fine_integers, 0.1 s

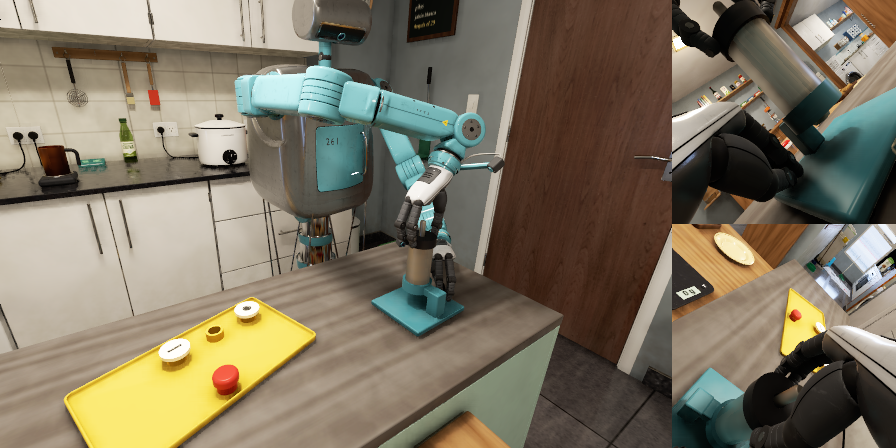R 537 -172 171, 1 0 -100, -17 -98 0, 53, tips 15 11 124, 24 79 126, 6 79 126. L 570 -118 26, 44 -44 -78, -55 55 -62, 0, tips 13 -48 122, 22 -51 126, 4 -51 127. Base. Camera 868 -727 437, -67 64 -36, 69 73 1
53692,-17242,17079,31296,-2725,122,5335,1476,1064,12434,2380,7900,12577,598,7899,12553,57044,-11814,2607,-10503,25396,-8902,0,1300,-4801,12196,2185,-5054,12572,363,-5107,12663,0,0,0

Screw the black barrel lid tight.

53777,-17212,17054,31318,-2744,14,3810,1719,1704,12425,2365,7625,12565,627,7537,12504,57070,-11633,1959,-10581,25461,-8763,0,1594,-4711,12263,2051,-4307,12290,421,-4632,12442,-5,-13,-3
